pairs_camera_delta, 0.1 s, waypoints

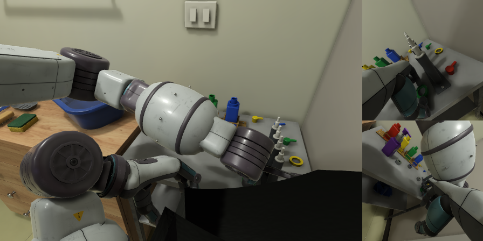R -12 186 429, 37 85 38, 68 -52 52, 50, tips 22 23 154, 30 93 155, 6 93 154. L 199 184 610, 4 81 58, -36 55 -75, 19, tips 24 -30 134, 25 -85 136, 8 -54 83. Base. Camera 1306, -2 -82 -57

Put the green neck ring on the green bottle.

R: position x=+0 y=-1 z=+0 grip=+1 thumb thumb_x=+0 thumb_y=+0 thumb_z=+0 index index_x=+0 index_y=-1 index_z=+0 middle middle_x=+0 middle_y=+0 middle_z=+0 | L: position x=-12 y=-77 z=-5 rotation rx=+0.7 ry=+0.3 rz=+0.3 grip=-15 thumb thumb_x=+0 thumb_y=-2 thumb_z=-1 index index_x=+0 index_y=+3 index_z=-1 middle middle_x=+0 middle_y=-1 middle_z=-2 | base forward=+0 left=+0 turn_left=+0.0
